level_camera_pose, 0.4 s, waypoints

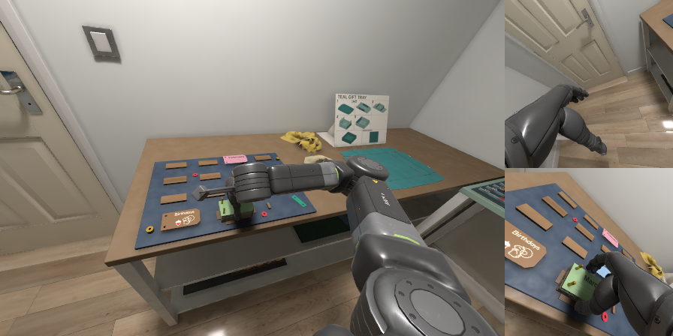R -12 422 345, 4 100 3, -28 -2 96, 69, tips 15 5 125, 24 88 125, 7 88 126, -10 40 62, -21 39 56. L -554 181 -104, 0 100 0, 61 0 -80, 96, tips 15 12 123, 21 -106 124, 4 -106 125, -13 -107 122, -28 -104 102. Base. Head -38 30. Camera 469, 7 61 79, 99 -11 0
R497605336504600503472498596069t500500500i500500500m500500500r500500500l500500500 L361545224500600500561500420096t500500500i500500500m500500500r500500500l500500500 B500500500 E500500

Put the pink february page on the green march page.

R497597339504600503472498596069r500500503l500500502 L362545224
